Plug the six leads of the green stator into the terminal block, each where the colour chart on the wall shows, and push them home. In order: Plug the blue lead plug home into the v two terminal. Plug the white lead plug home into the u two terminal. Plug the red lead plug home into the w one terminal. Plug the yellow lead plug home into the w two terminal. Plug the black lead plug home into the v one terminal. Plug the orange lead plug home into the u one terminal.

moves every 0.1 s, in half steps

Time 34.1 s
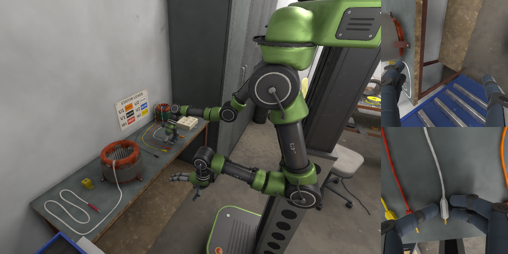C532 R468692503499600498556502583017t500482630i512517631m488517630e557622487 L492675395441577525571564470126t500575645i512426647m488426647e592623353

hold
hold
hold
Rt500505500i500495500m500495500
R503502501
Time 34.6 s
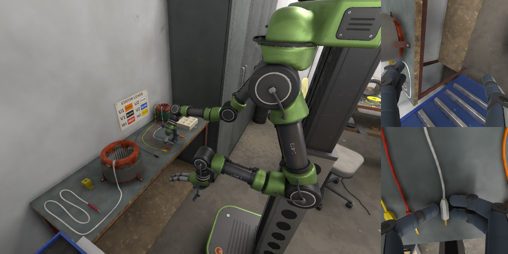C532 R467693503498600498556503583014t500484629i512515631m488515631e557622487 L492675395441577525571564470126t500575645i512426647m488426647e592623353

Ri500495500m500495500
Rt500504500i500495500m500495500
Rt500499500i500499500m500499500
Rt500503498i500498498m500498498
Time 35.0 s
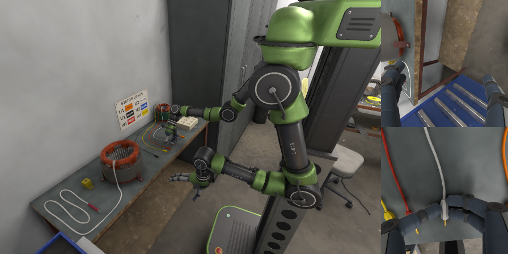C532 R467693503498600498556503583008t500486629i512512631m488512631e557622487 L492675395441577525571564470126t500575645i512426647m488426647e592623353

Rt500507496i500496497m500496497
Rt500510494i500494496m500494496
hold
Rt500508496i500493497m500493497
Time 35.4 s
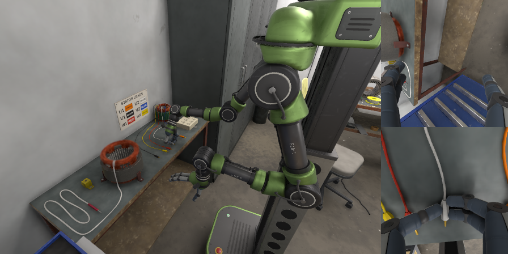C532 R468693503499600498556502583006t500488628i512511630m488512630e557622487 L492675395441577525571564470126t500575645i512426647m488426647e592623353

hold
hold
R503484501t500507496i500494497
R504470502501500502500
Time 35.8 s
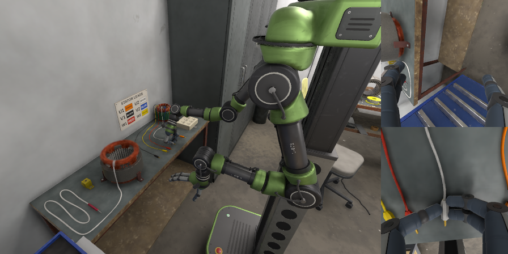C532 R468692503499600498556502583006t500488628i512511630m488511630e557622487 L492675395441577525571564470126t500575645i512426647m488426647e592623353

R505456508508502509500
R509452515518504517500
R516448525526504526500
R521446534531506530500
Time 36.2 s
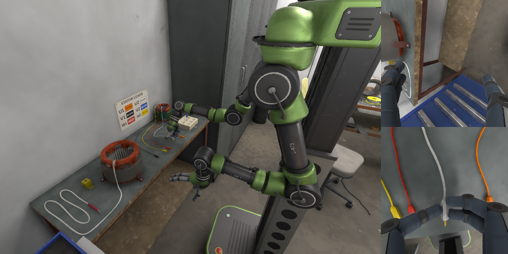C532 R469684507488599509557500582006t500488628i512511630m488511630e564626484 L492675395441577525571564470126t500575645i512426647m488426647e592623353

R526446545533506534500
R528448553533506534500
R531454561533506534500
R532460570534506533500
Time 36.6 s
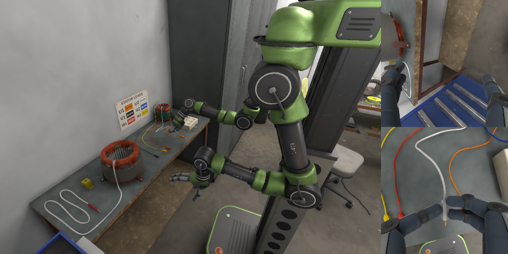C532 R473675517468590529561496579006t500488628i512511630m488511630e578630480 L492675395441577525571564470126t500575645i512426647m488426647e592623353

R533464576534506533500
R535468579534506533500
R536472581534504533500
R536478584534504533500
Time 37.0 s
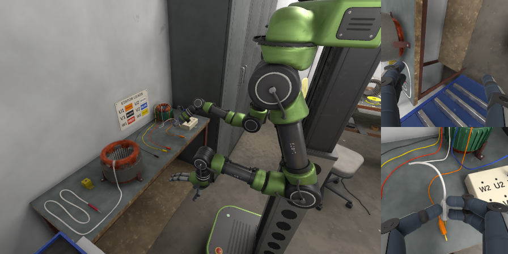C532 R479669532453575547564493576006t500488628i512511630m488511630e589632476 L492675395441577525571564470126t500575645i512426647m488426647e592623353

R534482585535506534500
R532488586534506536500
R532494582533506534500
R529496581534506533500
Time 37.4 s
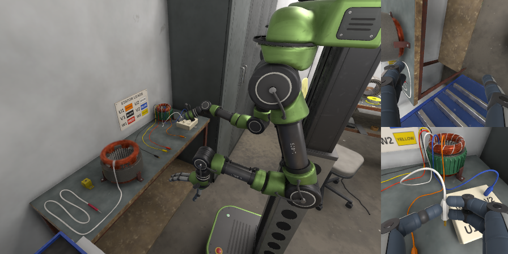C532 R484667547441553561568492573006t500488628i512511630m488511630e595632472 L492675395441577525571564470126t500575645i512426647m488426647e592623353

R527500577534506533500
R522506573534506533500
R518512567534506533500
R512514561534506533500
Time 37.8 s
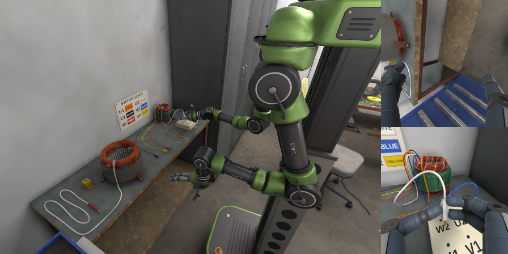C532 R487667561435526572572492568006t500488628i512511630m488511630e595632473 L492675395441577525571564470126t500575645i512426647m488426647e592623353

R508516551532506532500
R505518542529506527500
R501518532522504520500
R499516524513504513500
